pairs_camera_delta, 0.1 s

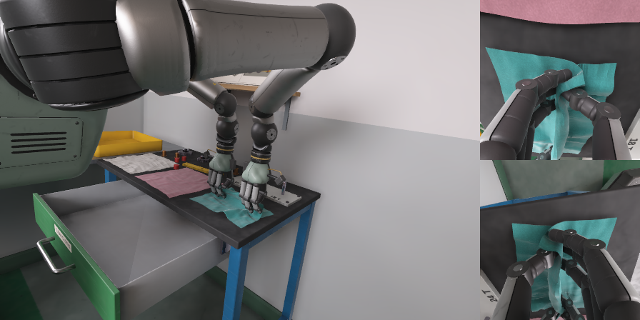R 42 145 766, -12 96 25, -68 10 -73, 0, tips 0 -8 146, 23 -5 144, 0 8 149, -23 -3 145. L -71 114 880, -13 96 25, 69 -10 72, 0, tips 0 10 141, 23 6 143, 0 -8 146, -23 0 144. Base. Camera 1153, 11 -96 -25

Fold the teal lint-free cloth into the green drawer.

R: position x=+1 y=-13 z=-4 rotation rx=+0.1 ry=+0.1 rz=-0.1 thumb thumb_x=+0 thumb_y=+15 thumb_z=-7 index index_x=+0 index_y=-1 index_z=+0 middle middle_x=+0 middle_y=-13 middle_z=-5 ring ring_x=+0 ring_y=-4 ring_z=-1 | L: position x=+1 y=-14 z=-4 rotation rx=+0.1 ry=+0.0 rz=-0.1 grip=+1 thumb thumb_x=+0 thumb_y=-2 thumb_z=+0 index index_x=+0 index_y=+1 index_z=+0 middle middle_x=+0 middle_y=+4 middle_z=-2 ring ring_x=+0 ring_y=+1 ring_z=-1 | base forward=+0 left=+0 turn_left=+0.0
